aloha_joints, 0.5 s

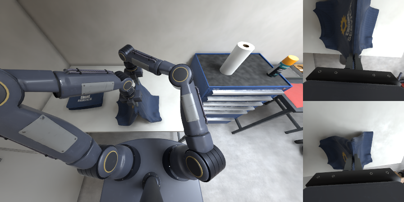R joints -22 72 44 46 -58 97 -127, 534 102 1052, -4 -13 -99, 3 -99 12, 6. L joints -6 16 20 121 -26 49 44, 358 98 1053, 7 -12 -99, 3 -99 13, 5. Torso joints 587. Base. Head 0 57. Camera 43 1 1587, 54 0 -84, 0 -100 0
[-0.096, 0.278, 0.351, 2.112, -0.445, 0.852, 0.768, 0.04, -0.377, 1.257, 0.760, 0.810, -1.006, 1.686, -2.213, 0.05, 0.587, 0.000, 0.000, 0.000, 0.000, 0.999]

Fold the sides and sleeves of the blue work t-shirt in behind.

[-0.036, 0.186, 0.357, 2.092, -0.365, 0.918, 0.636, 0.02, -0.471, 1.288, 0.746, 0.655, -1.006, 1.769, -2.251, 0.06, 0.587, 0.000, 0.000, 0.000, 0.000, 0.999]
